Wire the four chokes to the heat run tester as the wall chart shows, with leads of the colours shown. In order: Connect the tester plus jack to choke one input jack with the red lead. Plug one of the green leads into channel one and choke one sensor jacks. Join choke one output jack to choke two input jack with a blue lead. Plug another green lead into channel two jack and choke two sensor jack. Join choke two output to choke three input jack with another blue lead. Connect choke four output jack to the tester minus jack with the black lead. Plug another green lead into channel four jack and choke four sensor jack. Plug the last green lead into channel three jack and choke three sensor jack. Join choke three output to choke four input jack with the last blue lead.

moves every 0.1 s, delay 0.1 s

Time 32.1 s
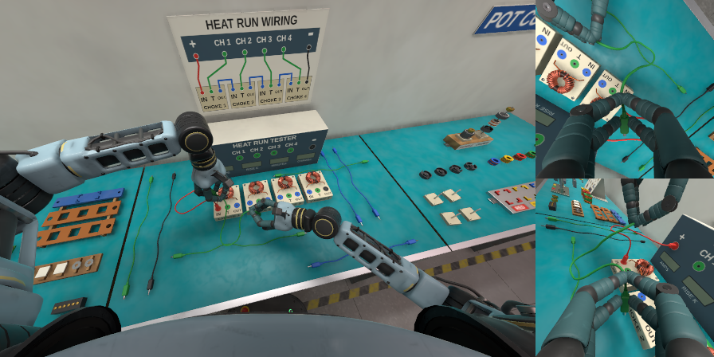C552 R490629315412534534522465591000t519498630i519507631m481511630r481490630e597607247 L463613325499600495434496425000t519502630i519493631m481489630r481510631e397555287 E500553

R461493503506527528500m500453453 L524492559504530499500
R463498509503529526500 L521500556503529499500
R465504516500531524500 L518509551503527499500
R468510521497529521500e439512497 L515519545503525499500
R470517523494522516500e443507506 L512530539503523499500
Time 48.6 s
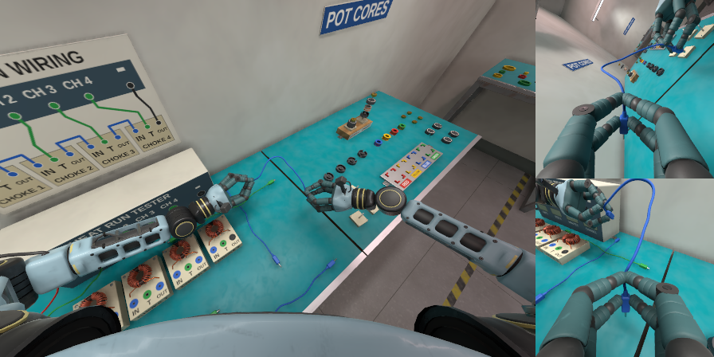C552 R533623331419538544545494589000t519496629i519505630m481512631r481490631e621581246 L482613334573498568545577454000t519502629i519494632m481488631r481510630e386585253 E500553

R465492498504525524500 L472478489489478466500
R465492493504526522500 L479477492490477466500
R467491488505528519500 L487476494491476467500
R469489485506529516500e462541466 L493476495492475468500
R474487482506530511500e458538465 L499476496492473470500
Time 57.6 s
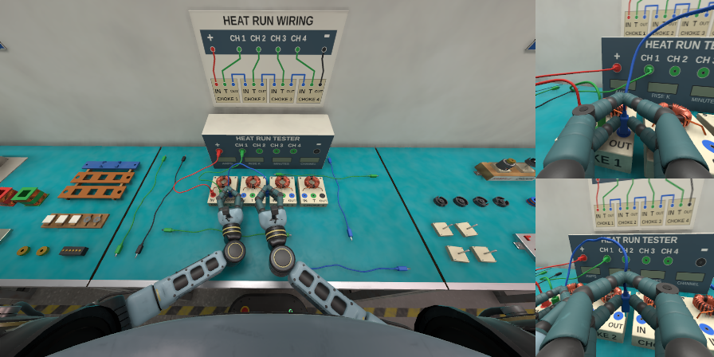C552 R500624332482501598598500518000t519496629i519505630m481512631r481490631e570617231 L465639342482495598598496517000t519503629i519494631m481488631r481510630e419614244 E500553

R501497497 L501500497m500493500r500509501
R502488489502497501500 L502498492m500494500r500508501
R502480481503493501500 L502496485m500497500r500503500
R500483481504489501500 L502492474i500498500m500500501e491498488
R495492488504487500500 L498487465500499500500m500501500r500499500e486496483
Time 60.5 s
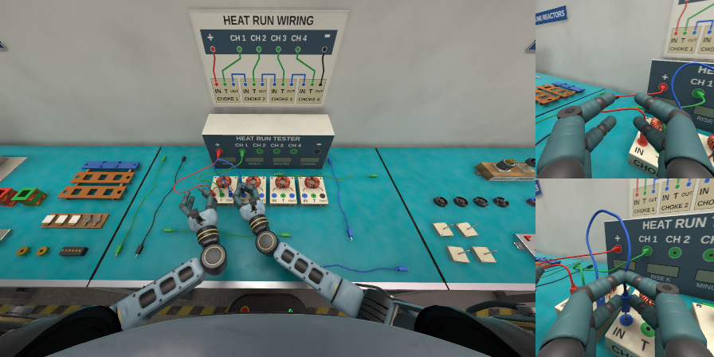C552 R478634342456501590590500544000t520496629i519505630m481512631r481490631e562617248 L442625329457498590590494543024t519520631i519480631m481480631r481520631e408609233 E500553

R501507500
R500507499
R500507499
R500509500t498533472
R501510500500500500500
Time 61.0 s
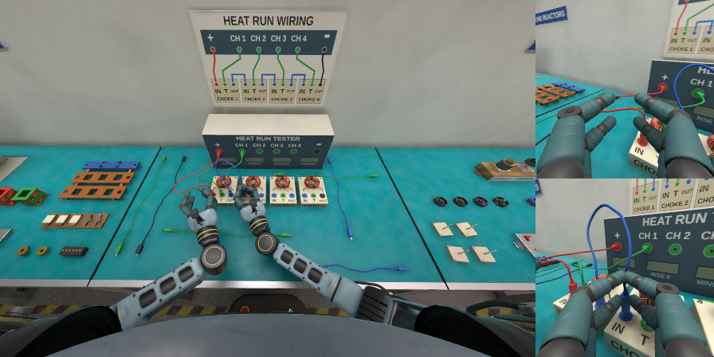C552 R478637342456500590590500544000t520496629i519505630m481512631r481490631e562617250 L442625329457498590590494543024t519520631i519480631m481480631r481520631e408609234 E500553

R501510500
R501511500
R500511500
R500511501
hold
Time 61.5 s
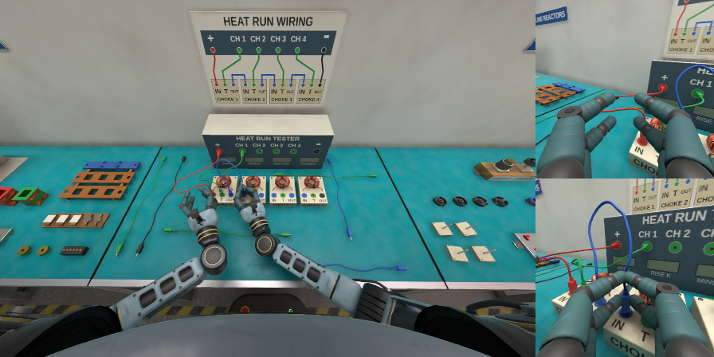C552 R478639343456499590590500544000t520496629i519505630m481512631r481490631e561617251 L442625330457497590590494543024t519520631i519480631m481480631r481520631e408609234 E500553

hold
hold
hold
R501503500t498532473i500455451m500451450r500548450 L500500502
R501499499t499524482i500463467m500458466r500541466 Le498499503
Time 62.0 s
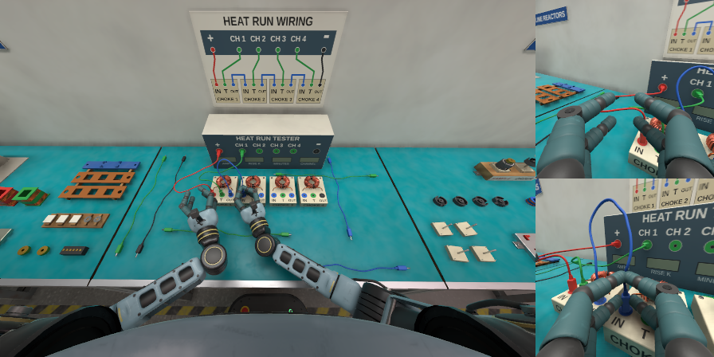C552 R478639343456499590590500544000t520496629i519505630m481512631r481491631e561617252 L442624330457498590590494543024t519520631i519480631m481480631r481520631e408609234 E500553

R501499498t499504496i500488491m500481490r500517490 L500499502
Rt499488502i500510501m500503500r500495500
Rt499485502i500514501m500506500r500491500
R501499497t499487503i500513502m500506500r500491500 L502496498501500500500
R503498494t500494501i500508501m500505500 L507483498504503500500
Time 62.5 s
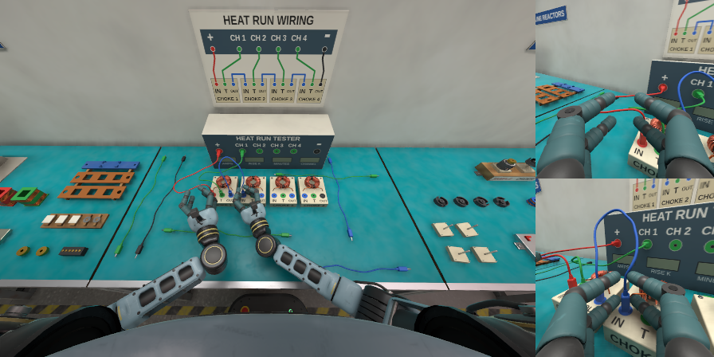C552 R478639341456500590590500544017t519483630i519516630m481517631r481483631e562617249 L442624329457498590590494543024t519520631i519480631m481480631r481520631e408609234 E500553

R506496489t500499501i500503501m500502500r500498501e509501493 L514468499507507500500
R510494481e514502487 L523451503510514500500
R512489474501499500500m500499500r500501500e520501482 L531442507511520500500
R511482469506492498500 L539444513510526502500
R507476468512483494500t500498500i500501500m500501500r500499500 L545452519508531504500
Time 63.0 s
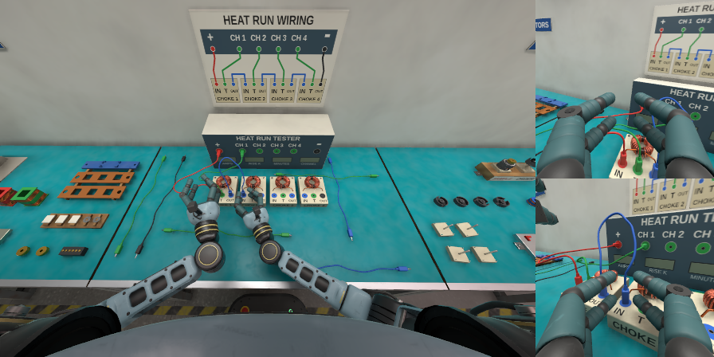C552 R481636335456500590590499544021t519482631i519519631m481519631r481481631e566618245 L450608331472488595596490527024t519520631i519480631m481480631r481520631e404606235 E500553

R504476470516476490500 L548465524504535507500
R503479473516472487500 L548476527501537510500
R503485478514472483500 L545486527498538512500
R503490483511473481500 L540493526497539513500
R505495489509474478500 L533497523495539513500
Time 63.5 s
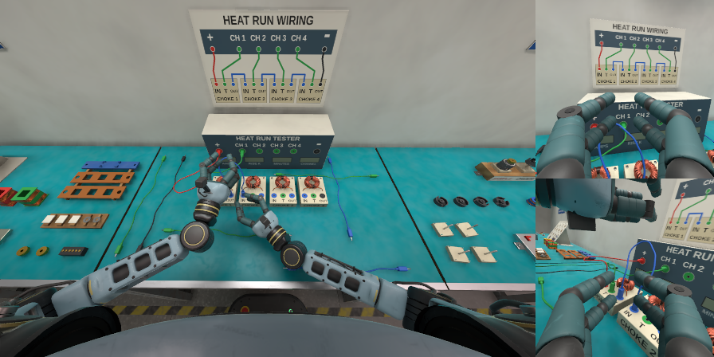C552 R482628323425496566565472571024t519480631i519520631m481520631r481480631e588611251 L472596343527485595596503473024t519520631i519480631m481480631r481520631e394597248 E500553

R508498494508476476500 L525498521493538513500
R512499500507477473500 L515496516491538513500
R515499503505478471500 L507492511490537514500
R519497506503480469500e515483515 L498488503489536515500
R523495508502481468500e513481519 L492485495488535516500
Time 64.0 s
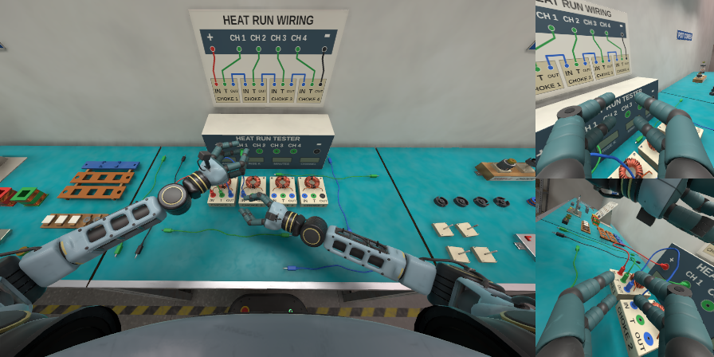C552 R486628322411523540523449582024t519479631i519520631m481520631r481480631e599602259 L480594349573505568567513427024t519520631i519480631m481480631r481520631e386582258 E500553

R528493508500483467500e513477525 L487488485486533519500
R532492508498486466500 L485493476485531522500
R535492508496489467500 L485503469484527525500
R538491507494492467500 L487514464484524528500
R539492507493495468500 L490525462484519532500
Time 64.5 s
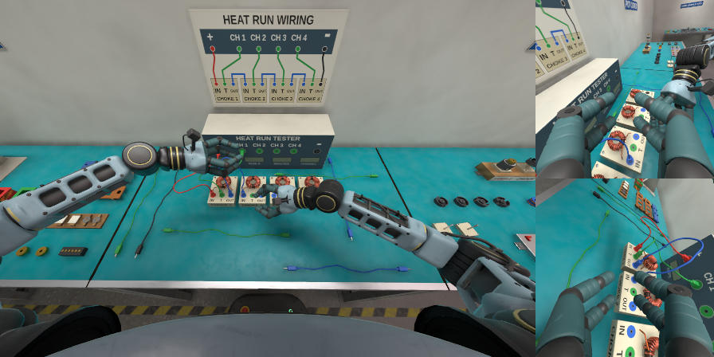C552 R498626324423559523485448584024t519479631i519520631m481520631r481480631e603594267 L477592340588536532531510405024t519520631i519480631m481480631r481520631e382568261 E500553

R540493508492497469500 L494534462485516534500
R540495512492499470500 L500542464486512537500
R540497516492501470500 L506546466487509538500
R539499523492503470500 L516548468490506539500
R537501529493504470500 L525547468492504540500
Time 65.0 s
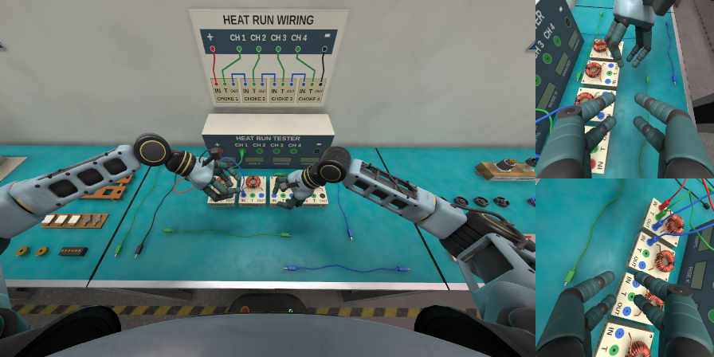C552 R517625330459590512463472589024t519479631i519520631m481520631r481480631e602583280 L476611323559581502508497400024t519520631i519480631m481480631r481520631e386565272 E500553

R533503537493503471500 L535543469495501540500
R528504542492501472500 L543536469498498540500
R521504541493500475500 L543526472501496536500
R514503535494499480500 L538517476503495531500
R507501523496499487500 L525508483503496520500
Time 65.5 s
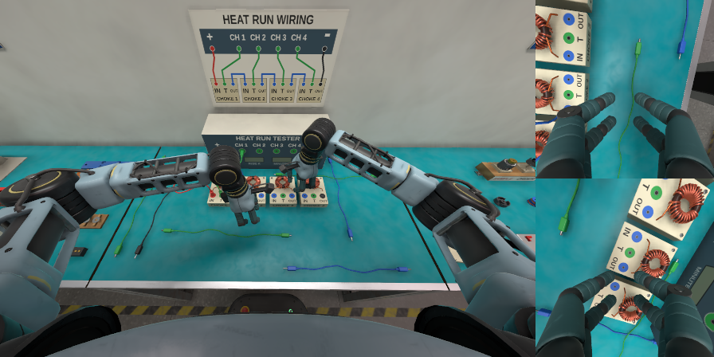C552 R529627346495600502459496591024t519479631i519520631m481520631r481480631e588577293 L491627310509600499511497401024t519520631i519480631m481480631r481520631e411569294 E500553

L513503489502498511500
L504500495
hold
hold
hold
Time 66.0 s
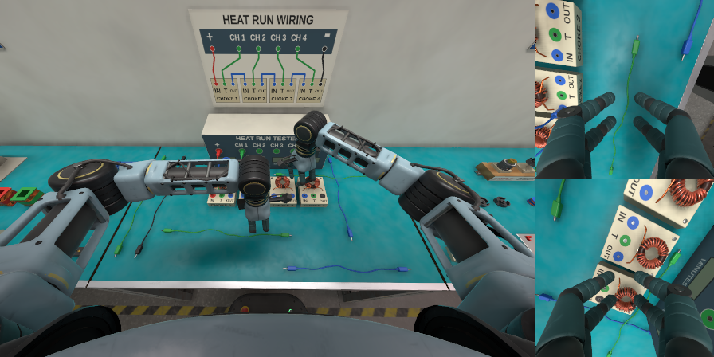C552 R529627349501600500458500591024t519479631i519520631m481520631r481480631e584575295 L494627308499600500513500401024t519520631i519480631m481480631r481520631e419569297 E500553

hold
B501500499
B506497493
B515493481
B525488466
L503501503500500500500 B534484454
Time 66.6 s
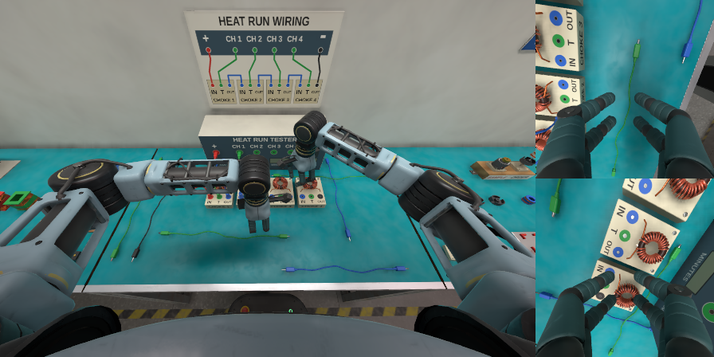C552 R530627350501600501458500591024t519479631i519520631m481520631r481480631e585575297 L494627309500600501513501401024t519520631i519480631m481480631r481520631e420569299 E500553

B541481446
B546478440
B547477437
B546477438
B543479442
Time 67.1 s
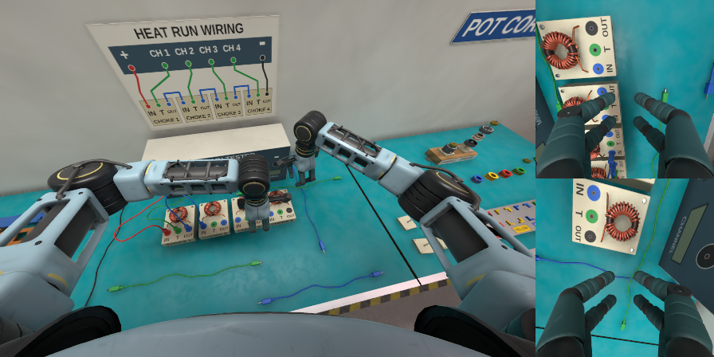C553 R529627349501600500458500591024t519479631i519520631m481520631r481480631e587575295 L494628308500600500513500401024t519520631i519480631m481480631r481520631e422569301 E500553

B537482450
B529486460
B520490473
B510495487
hold
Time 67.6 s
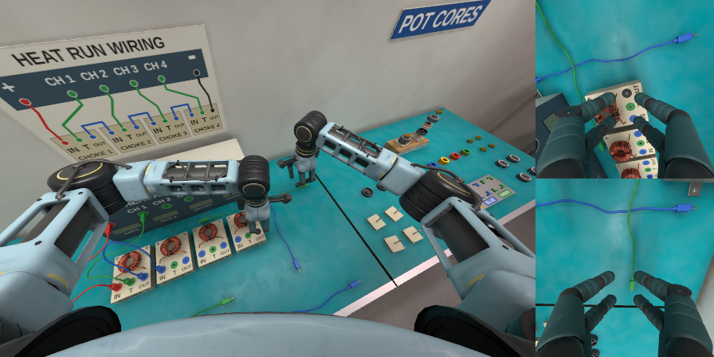C553 R529627348500600500458500591024t519479631i519520631m481520631r481480631e584575294 L494627308500600500513500401024t519520631i519480631m481480631r481520631e418569296 E500553

hold
hold
hold
hold
hold
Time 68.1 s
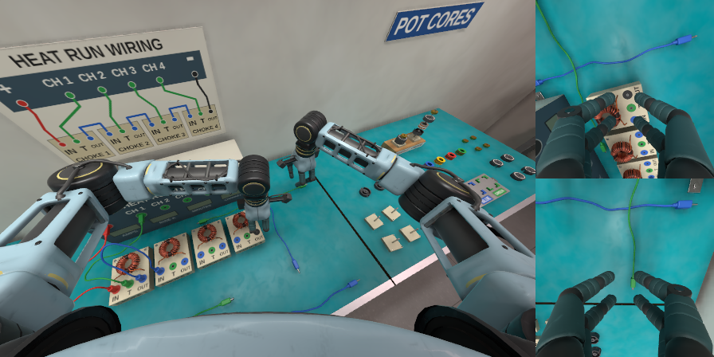C552 R529627349501600501458500591024t519479631i519520631m481520631r481480631e585575296 L494627309500600501513501401024t519520631i519480631m481480631r481520631e419569297 E500553

hold
hold
hold
hold
R502507504 L514500511
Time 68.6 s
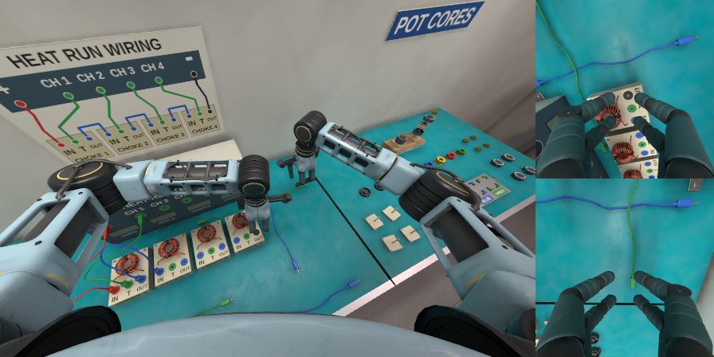C552 R529627349501600501458500591024t519479631i519520631m481520631r481480631e584575295 L494627309500600501513501401024t519520631i519480631m481480631r481520631e419569297 E500553

R504515510500501500500 L528503522500501500500
R508525518500501501500 L539518530
R509531522499502501500 L540533532501501500500
R506533516500501501500 L529540527
R501530506500500500500 L516537520501500499500
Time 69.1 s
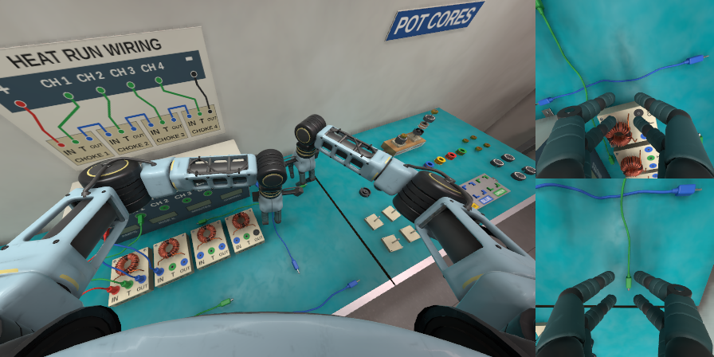C552 R531634354500600500459500591024t519479631i519520631m481520631r481480631e581577296 L504632317499600500512500401024t519520631i519480631m481480631r481520631e430571300 E500553

R499520500501499500500 L506525511500500499500
R498510498
hold
hold
hold
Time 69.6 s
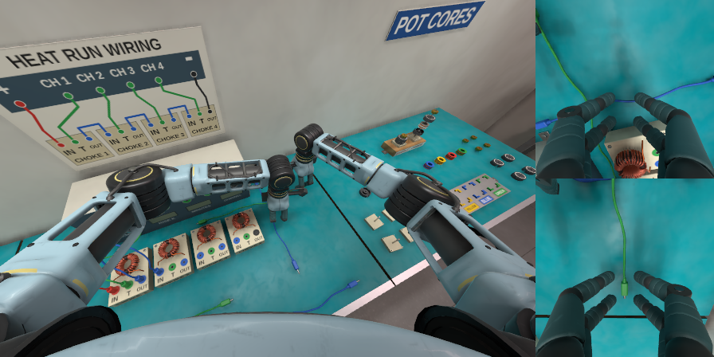C552 R532642356500600500459500591024t519479631i519520631m481520631r481480631e579579295 L509642323500600500512500401024t519520631i519480631m481480631r481520631e437575299 E500553

hold
hold
R499499498
hold
R499499498
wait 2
R500506499
R500514499
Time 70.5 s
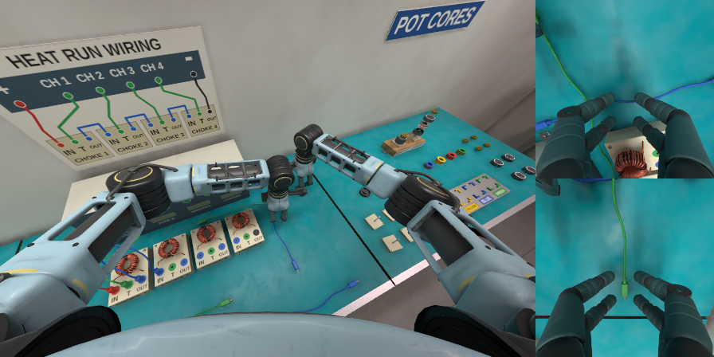C552 R531642356500600500459500591024t519479631i519520631m481520631r481480631e579579295 L509642323500600500512500401024t519520631i519480631m481480631r481520631e437575299 E500553

R500519500
R500520500
R500518500
R500515498t500506500i500494500m500495500r500506500
R500510498
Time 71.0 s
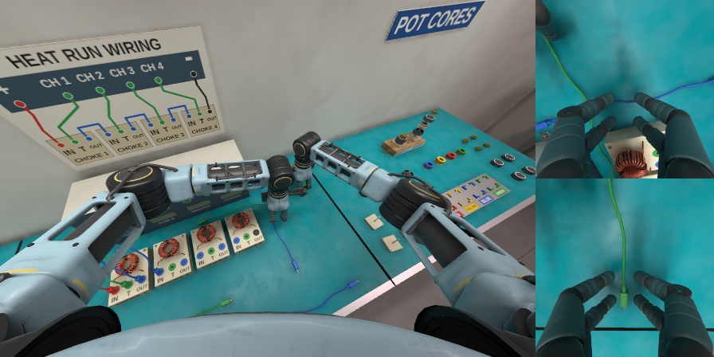C552 R532650356500600500459500591024t519480631i519520631m481520631r481480631e576582295 L509642323500600500512500401024t519520631i519480631m481480631r481520631e437575299 E500553

Rt500506500i500494500m500495500r500506500
R500502499t500506500i500494500m500495500r500506500
Rt500506500i500494500m500495500r500506500
Rt500506500i500494500m500495500r500506500
Rt500506500i500494500m500500499r500501500
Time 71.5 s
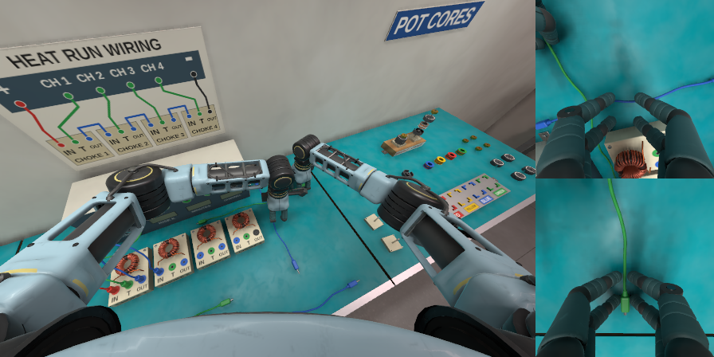C552 R532652356500600500459500591004t519490632i519510631m481514632r481487632e576583295 L509642323500600500512500401024t519520631i519480631m481480631r481520631e437575299 E500553

Ri500496500m500498499r500503499
Rt500516492i500477487m500474487r500527486
Rt500529479i500459465m500455467r500545465
Rt500537467i500451445m500448447r500551446
Rt500536468i500452446m500449448
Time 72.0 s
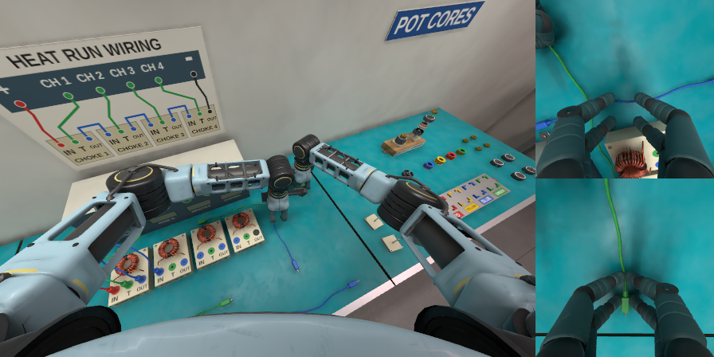C552 R532652356500600500459500591000t519494631i519507631m481512631r481490631e576582295 L509642323500600500512500401024t519520631i519480631m481480631r481520631e437575299 E500553

Rt500534470i500454447
Rt500533472i500454448
hold
R504494500
R509484503
R515472505500501500500
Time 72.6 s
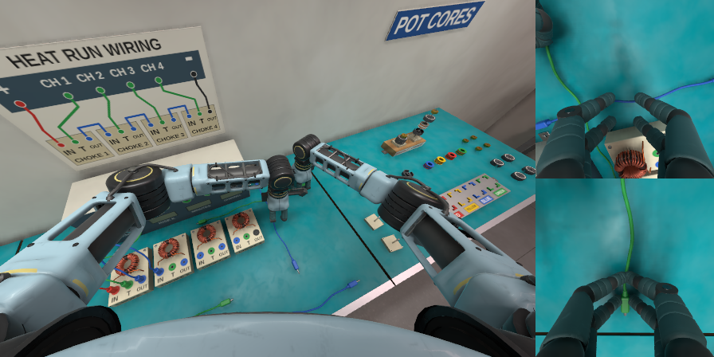C552 R532651356500600500459500591000t519497629i519506631m481511631r481490631e576582294 L509642323500600500512500401024t519520631i519480631m481480631r481520631e437575299 E500553

R519463505
R521456504500501499500e518481503
R522452504
R524450505
R528451505
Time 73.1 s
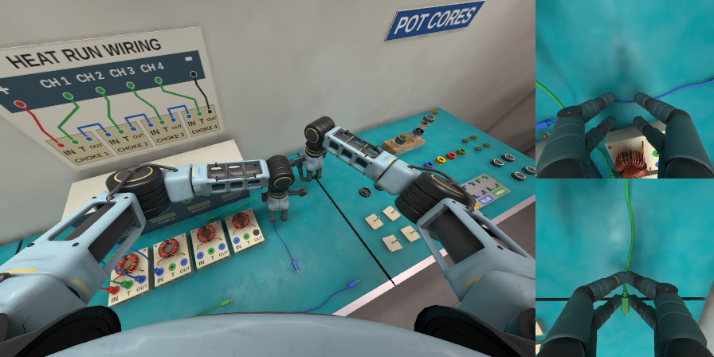C552 R541633359500600500460500592000t519497629i519506631m481511631r481490631e585575295 L509642323500600500512500401024t519520631i519480631m481480631r481520631e437575299 E500553

R535456505500502500500
R542463504500503500500
R548473504500504500500
R552483504499505500500
R555492504499505500500
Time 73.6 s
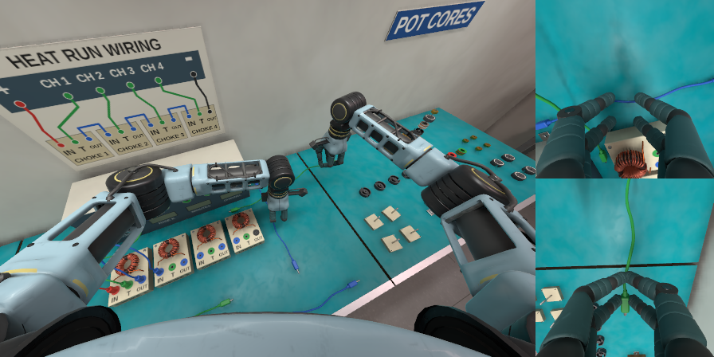C552 R559619361500600500464500593000t519497629i519506631m481511631r481490631e594569293 L508642323500600500512500401024t519520631i519480631m481480631r481520631e436575299 E500553

R556497504500505499500
R556501503500506499500
R556502502500506499500e515493491
R556503498500507499500
R555503492500508499500
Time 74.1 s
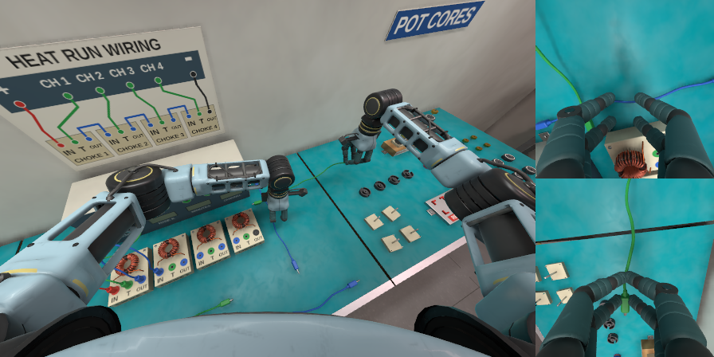C552 R580619363500600500471500596000t519497629i519506631m481511631r481490631e600567289 L508642323500600500512500401024t519520631i519480631m481480631r481520631e436575299 E500553

R547505480501511500500 L500492508
R535506466501514500500 L501480522
R518506462500513499500 L501479537e514485506
R502504468500509499500 L502487546e522486505
R493502479499505500500 L501496540
